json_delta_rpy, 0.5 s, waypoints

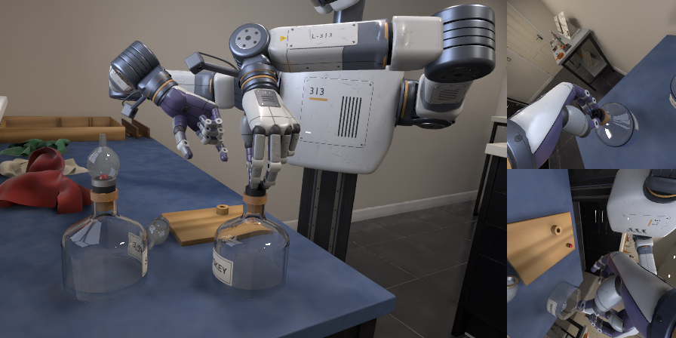R 393 -219 969, 52 55 -66, -80 58 -15, 44, tips 15 6 124, 15 87 125, 6 44 74, -10 40 66, -21 39 59. L 516 -87 971, 4 2 -100, -84 -54 -4, 13, tips 15 -32 124, 25 -62 125, 5 -60 125, -10 -43 55, -22 -42 51. Base. Camera 1057 40 1126, -94 -23 -25, -26 96 7

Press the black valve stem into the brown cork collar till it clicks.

{"right": {"position": {"x": -1.4, "y": -1.4, "z": 2.1}, "thumb": {"thumb_x": -0.1, "thumb_y": -0.2, "thumb_z": 0.0}, "index": {"index_x": 0.0, "index_y": 0.2, "index_z": 0.0}, "middle": {"middle_x": 0.0, "middle_y": 0.5, "middle_z": -0.1}, "ring": {"ring_x": 0.0, "ring_y": 0.0, "ring_z": 0.1}, "little": {"little_x": 0.2, "little_y": 0.2, "little_z": -0.3}}, "left": {"position": {"x": -0.1, "y": 0.7, "z": 10.2}, "rotation": {"roll": 0.0, "pitch": 0.1, "yaw": -0.5}, "grip": 0.33, "thumb": {"thumb_x": -0.1, "thumb_y": 11.5, "thumb_z": 0.5}, "index": {"index_x": 0.5, "index_y": -12.1, "index_z": 0.2}, "middle": {"middle_x": 0.0, "middle_y": -13.0, "middle_z": 0.4}, "ring": {"ring_x": 0.0, "ring_y": 1.0, "ring_z": 2.0}, "little": {"little_x": 0.0, "little_y": 1.0, "little_z": 1.0}}, "base": {"forward": -0.1, "left": -0.1, "turn_left": 0.0}}
